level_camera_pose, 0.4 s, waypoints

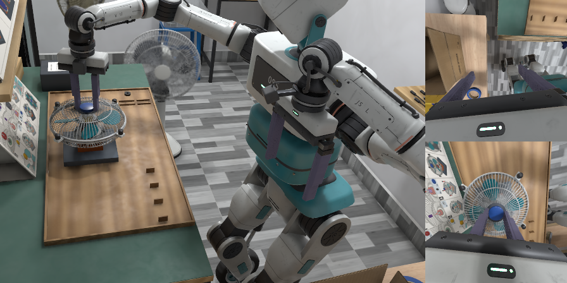R -300 691 1103, 1 100 0, 100 -1 -6, 42. L 219 558 697, 0 100 0, -45 0 89, 128. Base. Camera 865, 6 58 81, 99 -10 0
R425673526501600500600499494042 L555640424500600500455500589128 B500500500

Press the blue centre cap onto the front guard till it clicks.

R425672526500600501600500494032 L554640424500600500455500589128
